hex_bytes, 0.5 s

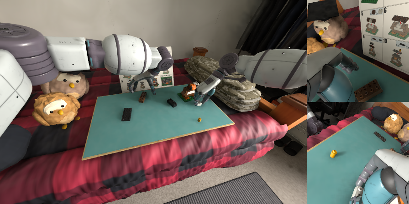R 288 432 466, 0 100 0, -96 0 -28, 13, tips 21 35 153, 23 82 154, 9 55 79. L -66 397 537, 0 100 1, 98 0 -20, 119, tips 21 14 152, 33 -126 155, 9 -130 155. Camera 480, 0 68 74, 100 0 0

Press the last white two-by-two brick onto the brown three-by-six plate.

7FC8095DA8007FF81DFFF80080080080080080080080080080080080080080080034D7FB73A8138048AB8118018EE7FC
